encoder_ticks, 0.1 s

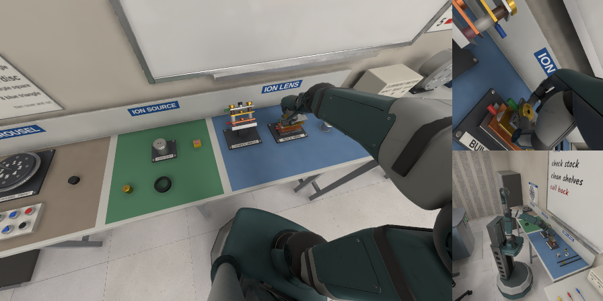R joints -17 -4 124 19 -23, 506 139 91, 18 -19 -96, 81 58 4, 10, tips 17 28 106, 18 63 107, 6 44 71. Torso joints 460. Base. Head 23 58. Camera 4 199 547, 49 20 -85, 38 -92 0
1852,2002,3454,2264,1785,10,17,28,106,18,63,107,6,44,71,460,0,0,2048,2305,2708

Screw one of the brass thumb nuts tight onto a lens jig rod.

1853,2002,3454,2264,1792,0,19,50,95,22,42,94,6,44,68,460,0,0,2048,2305,2708
